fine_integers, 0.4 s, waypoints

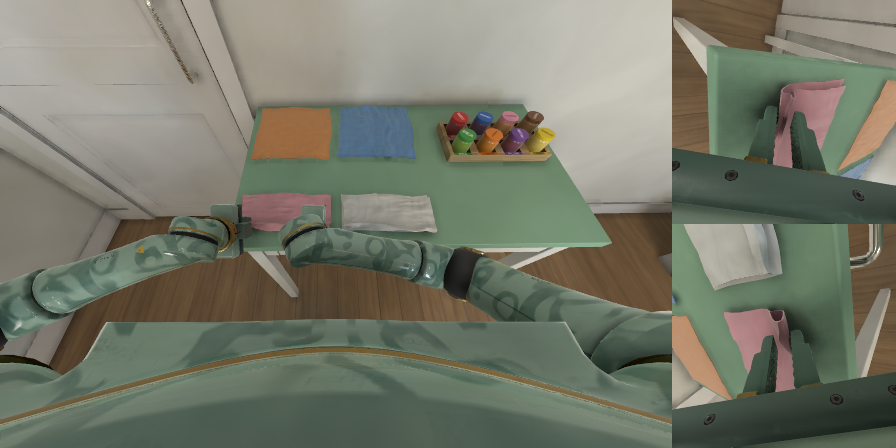R 399 45 844, 57 -2 -82, -82 1 -57, 16. L 401 232 843, 58 -1 -82, 82 -1 58, 16. Base. Head 0 62. Camera 131 0 1353, 47 0 -88, 0 -100 0
39881,4496,84369,-18581,18953,-6060,1565,40098,23158,84329,18822,18524,5887,1582,0,0,0,-5,10806

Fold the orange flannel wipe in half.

38050,4438,85420,-18595,18966,-6040,1865,38252,23086,85257,18879,18530,5973,1882,0,2,1,4,10801
